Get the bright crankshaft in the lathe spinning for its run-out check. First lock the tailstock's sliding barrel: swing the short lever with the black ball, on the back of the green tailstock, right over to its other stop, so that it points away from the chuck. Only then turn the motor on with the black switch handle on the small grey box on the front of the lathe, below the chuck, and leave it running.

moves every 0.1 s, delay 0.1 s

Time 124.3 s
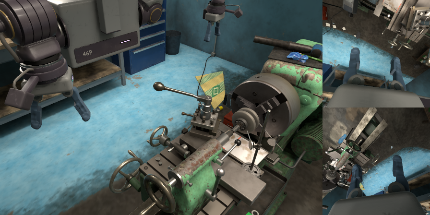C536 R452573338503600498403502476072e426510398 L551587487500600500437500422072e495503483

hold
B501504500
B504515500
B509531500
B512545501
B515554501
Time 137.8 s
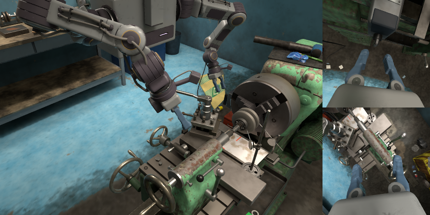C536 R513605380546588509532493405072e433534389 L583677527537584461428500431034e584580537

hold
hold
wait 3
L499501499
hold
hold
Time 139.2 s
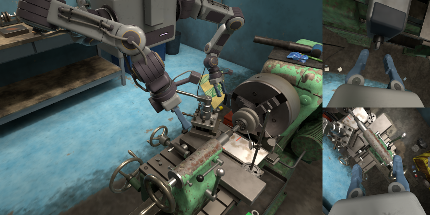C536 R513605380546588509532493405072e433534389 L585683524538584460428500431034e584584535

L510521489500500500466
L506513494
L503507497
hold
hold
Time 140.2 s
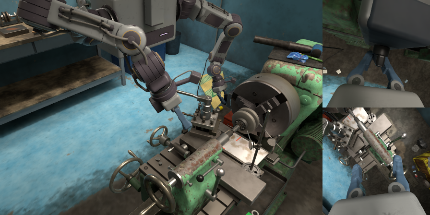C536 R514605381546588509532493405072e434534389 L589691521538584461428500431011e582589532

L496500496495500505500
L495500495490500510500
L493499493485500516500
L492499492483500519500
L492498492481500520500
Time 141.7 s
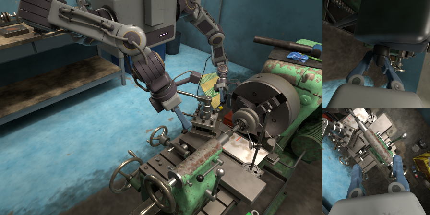C536 R514605381546588509532493405072e434534389 L584688516494559420449429451011e566607548

hold
hold
hold
hold
L498500497499499501519
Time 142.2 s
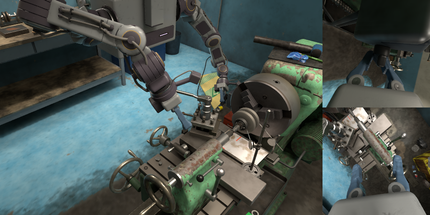C536 R514605381546588509532493405072e433534389 L584688516493558419450428452011e563609549

hold
hold
hold
L500499500499500500500
hold
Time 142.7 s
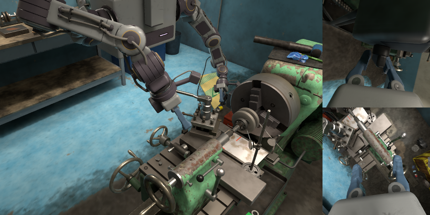C536 R513605380546588509532493405072e433534389 L584688515493558419451427452027e563609548

L500497502500501499514
L501491512504500496500e524475501
L503482526508500492538e537454505
L503471540512500488500e542433513
L499463548514500485500e534425521
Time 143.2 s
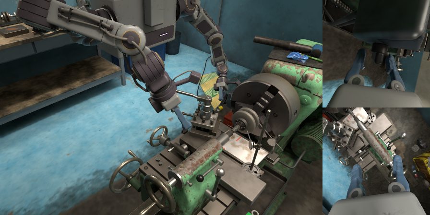C536 R513605380546588509532493405072e434534389 L584687518495559420448430451051e567604549

L494462546514500486500e522428525
L491463540512500487500e510435526
L489467534511500489500e503446523
L487468531510500490500e505457508
L487468529510500490500e509470495
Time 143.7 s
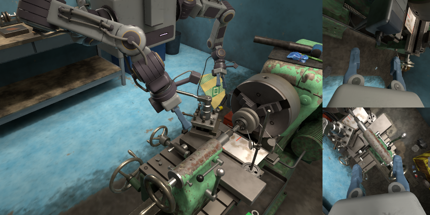C536 R513605380546588509532493405072e433534389 L584673534507572431437450441072e577579557

L490475522508500492500
L496483515
hold
L501497502501500499500
hold
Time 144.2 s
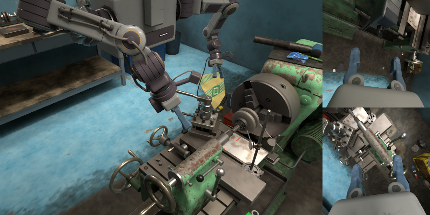C536 R513605380546588509532493405072e433534389 L580664542515578439433462436072e579571555

hold
L500500500
hold
hold
hold
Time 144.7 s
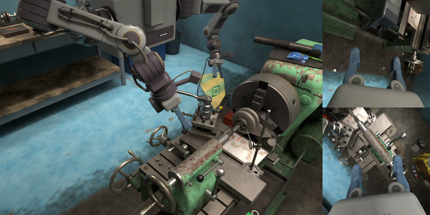C536 R513605380546588509532493405072e434534389 L580664542515578439433462436072e579571555

hold
hold
hold
hold
hold
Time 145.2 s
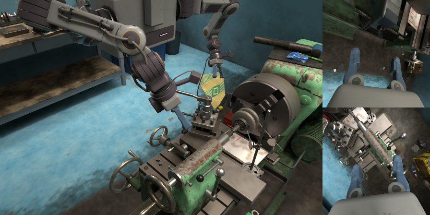C536 R513605380546588509532493405072e434534389 L580664542515578439433462436072e579571555

hold
hold
hold
hold
hold
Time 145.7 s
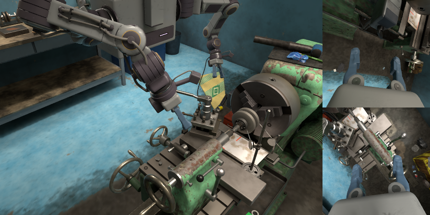C536 R513605380546588509532493405072e434534389 L580664542515578439433462436072e579571555

hold
hold
hold
hold
hold
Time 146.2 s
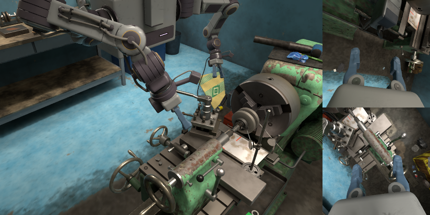C536 R513605380546588509532493405072e434534389 L580664542515578439433462436072e579571555

done
